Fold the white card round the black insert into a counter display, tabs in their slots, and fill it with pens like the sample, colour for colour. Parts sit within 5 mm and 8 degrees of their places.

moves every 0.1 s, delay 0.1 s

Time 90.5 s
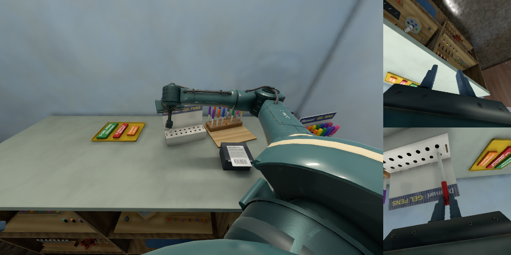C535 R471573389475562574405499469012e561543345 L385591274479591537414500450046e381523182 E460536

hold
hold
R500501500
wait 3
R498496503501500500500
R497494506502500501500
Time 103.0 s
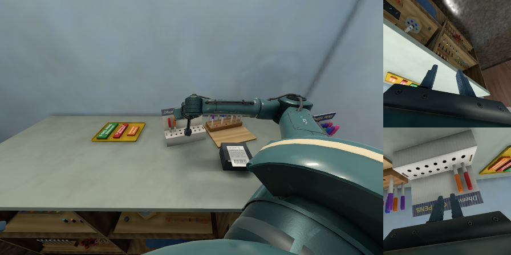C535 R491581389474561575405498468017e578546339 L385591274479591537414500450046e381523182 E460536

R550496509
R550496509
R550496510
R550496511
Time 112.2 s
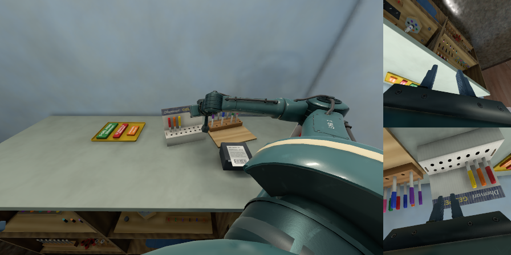C535 R508579393474561575405499469017e592544329 L385591274479591537414500450046e381523182 E460536

R550496509500500500503
R550496510
R550496511e522494470
R549496512e517494472
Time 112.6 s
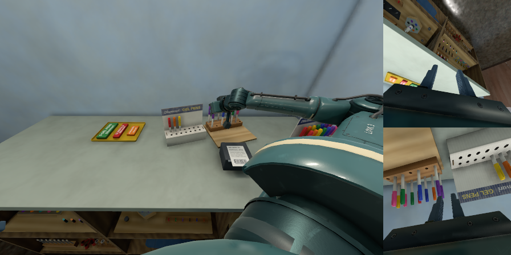C535 R530577397475561575405499468020e605538315 L385591274479591537414500450046e381523182 E460536

R549496513e514493475
R549497513e511493478
R547496515501499499503e509494481
R543500518
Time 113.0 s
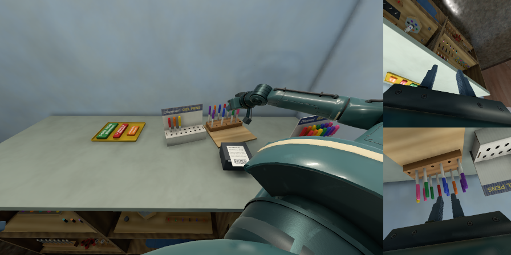C535 R552576403475561575405500468023e612536304 L385591274479590537414500450046e381523182 E460536

R536505521
R521510522
R507512519
R500508511
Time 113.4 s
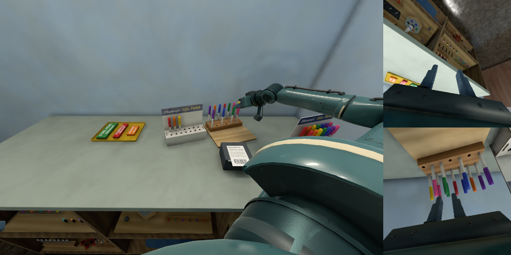C535 R564578413475561575405500468023e612534303 L385591274479591537414500450046e381523182 E460536

hold
R500500500
hold
R499501501
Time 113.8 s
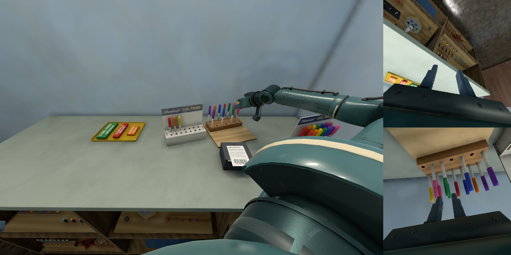C535 R564579414475561575405501468023e611535306 L385591274479591537414500449046e381523182 E460536

R498504505
R497508510
R495511513
R495511514
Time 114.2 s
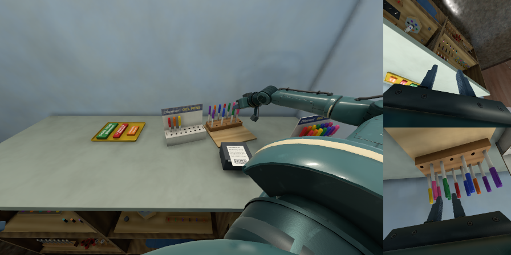C535 R563582417475561575405501468023e610536308 L385591274479591537414500450046e381523182 E460536

R495511514
R496509512
R498505507
hold
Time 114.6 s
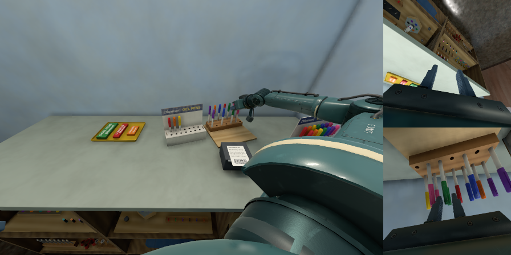C535 R561586423475561575405501468023e606538314 L385591274479591537414500450046e381523182 E460536

R500500500
R500500500500500500487
hold
hold
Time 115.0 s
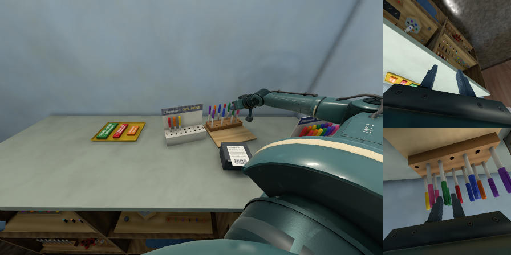C535 R561586423475561575405501468017e606538314 L385591274479591537414500450046e381523182 E460536

hold
R500500500500500500497
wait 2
R500489499
R499477499
R499468499
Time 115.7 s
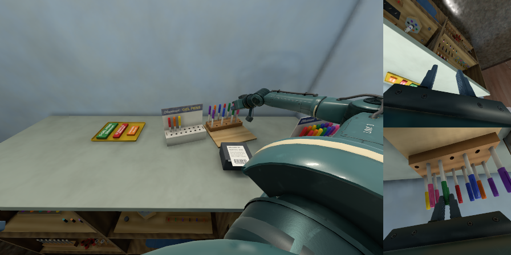C535 R561585423475561575405501468012e606538314 L385591274479591537414500450046e381523182 E460536

R499466497
R498470490
R493476482
R482481477500500501500
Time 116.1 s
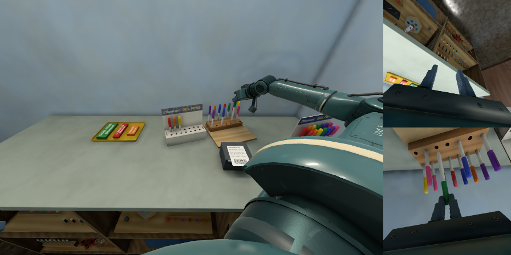C535 R560571421475561575405501468012e608537311 L385591274479591537414500449046e381523182 E460536

R468486476e503502496
R457491479
R450495483499500500500
R449498486
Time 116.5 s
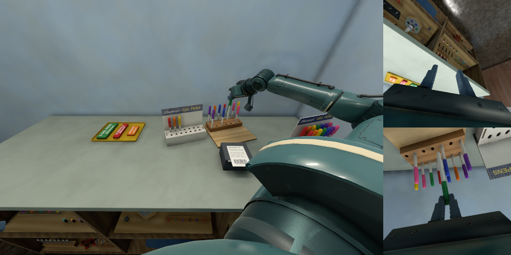C535 R548565411474561575405500468012e609537310 L385591274479591537414500449046e381523182 E460536

R449499487
R450500488
R451501489
R453502491500501501500
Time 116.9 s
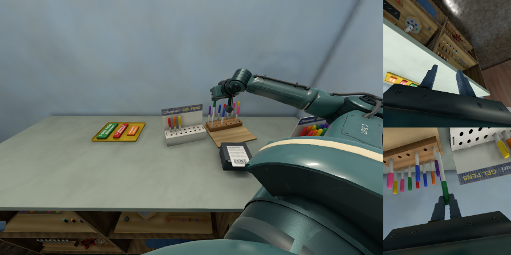C535 R526564404474561575405500468012e601540320 L385591274479591537414500449046e381523182 E460536

R454503493
R455504494500500500500
R456505495
R459507495
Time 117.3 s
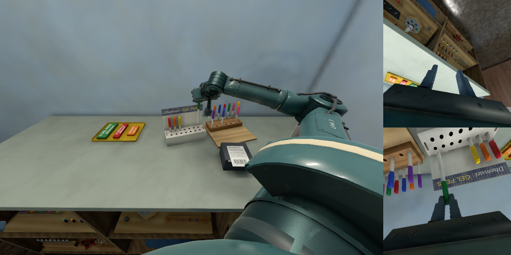C535 R506565401475561575405499469012e589544332 L385591274479591537414500449046e381523182 E460536

R464510496e471505517
R475514498e479503511
R486515500
R495511500
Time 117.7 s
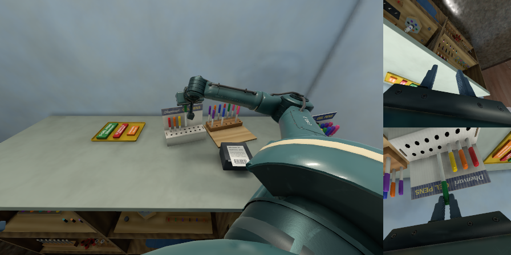C535 R490569399475561575405499469012e577546339 L385591274479591537414500449046e381523182 E460536

hold
hold
hold
R501503502
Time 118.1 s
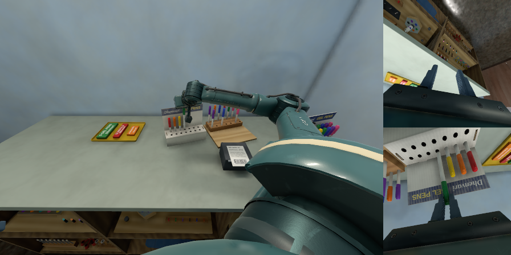C535 R489572399474561575405498469012e576547339 L385591274479591537414500450046e381523182 E460536

R501506503
R501509503
R500511501
R500513500500500499500
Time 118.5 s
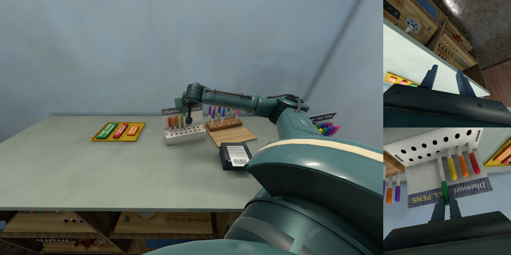C535 R489575400474561575405498469012e576548339 L385591274479591537414500449046e381523182 E460536

R500516500
R500519501
R500521501
R500520500
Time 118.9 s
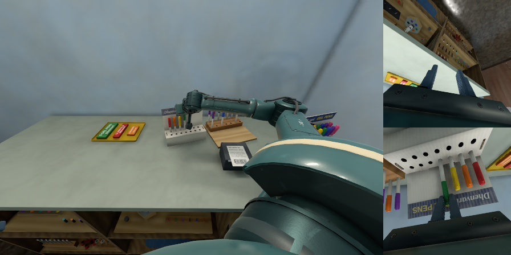C535 R489583400475562575405499469012e576550339 L385591274479591537414500449046e381523182 E460536

R500517500500500500505
R500510500
hold
hold
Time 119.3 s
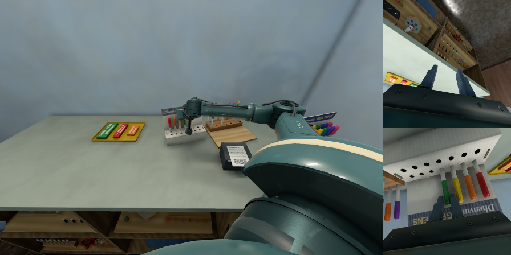C535 R489589400475562575405499469017e576552339 L385591274479591537414500449046e381523182 E460536

hold
hold
R503493492
R507486484
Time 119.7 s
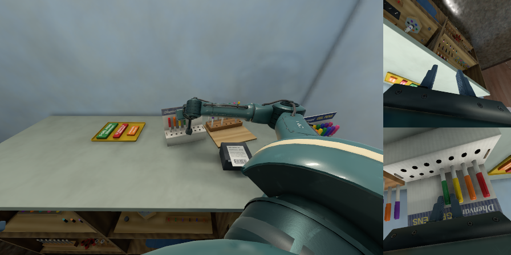C535 R489589399475562574405499469017e576552339 L385591274479591537414500449046e381523182 E460536

R518482482
R530482484
R542486493
R549491502
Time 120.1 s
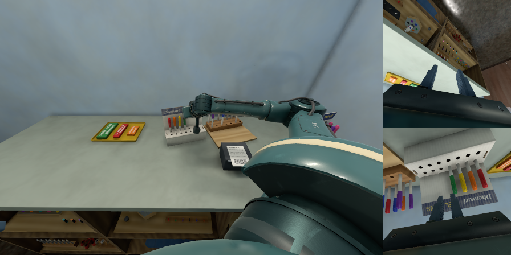C535 R499581393475561575405499468017e585548335 L385591274479591537414500450046e381523182 E460536

R552494506
R552494507499500500503
R552494509500500500500
R552493510501500500504e525485466
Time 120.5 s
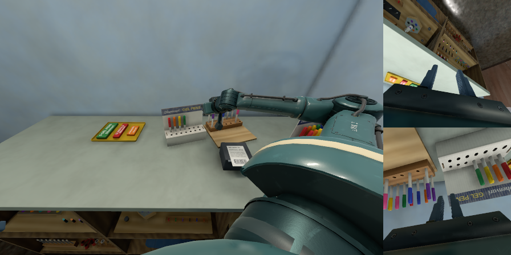C535 R522578396475562574405499468017e601540321 L385591274479591537414500450046e381523182 E460536

R548494509e520491470
R544495510500500500506e514491475
R538499514e509491483
R530504518501499499500e503498494
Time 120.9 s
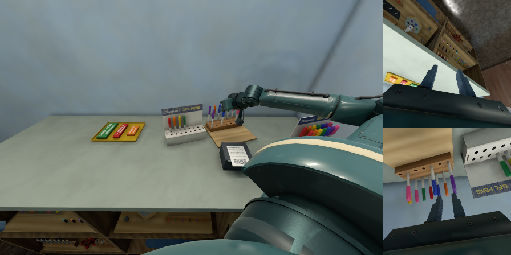C535 R542575400475561575405500468023e610534308 L385591274479591537414500450046e381522182 E460536

R516509520e498502504
R505513519
R500509512
hold
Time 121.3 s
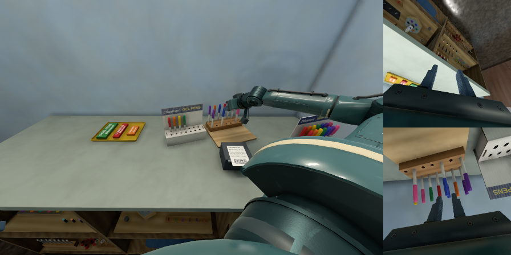C535 R548579408474561575406501467023e610535308 L385591274479591537414500450046e381523182 E460536

hold
hold
R498504506
R496508511
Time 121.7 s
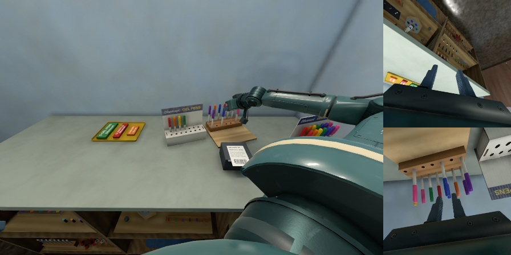C535 R548580409474561575405501467023e609535309 L385591274479591537414500450046e381523182 E460536

R495511513
R495511514
R496511513
R496510512
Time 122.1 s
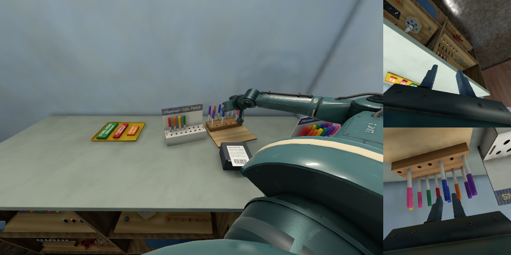C535 R546584415474561575405500467023e606537314 L385591274479591537414500449046e381523182 E460536

R497505507
hold
R500500500
R500500500500500501487
hold
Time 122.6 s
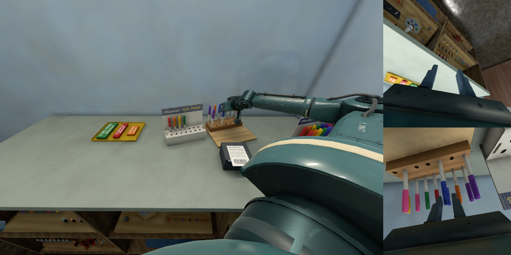C535 R545586418474561575405501467023e604539317 L385591274479591537414500449046e381523182 E460536

R501500500500500500500
hold
R500500500500500500497
hold
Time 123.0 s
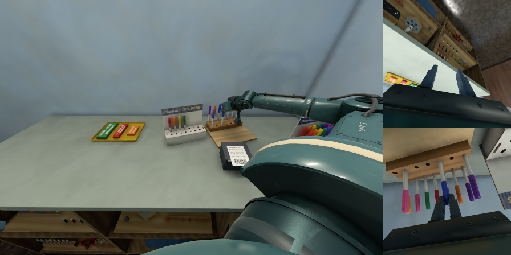C535 R545586418474561575405500467012e604539317 L385591274479591537414500450046e381523182 E460536

hold
R500490499
R499479499
R499471499
R499469498
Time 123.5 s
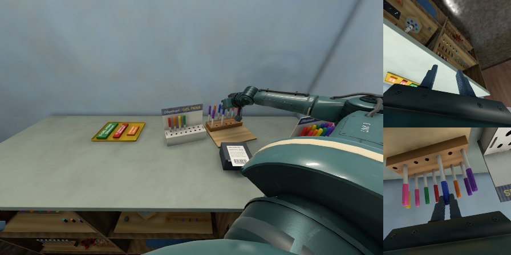C535 R545580417474561575405500467012e605538316 L385591274479591537414500449046e381523182 E460536

R499470492
R497474486
R489479480
R482484478499500500500
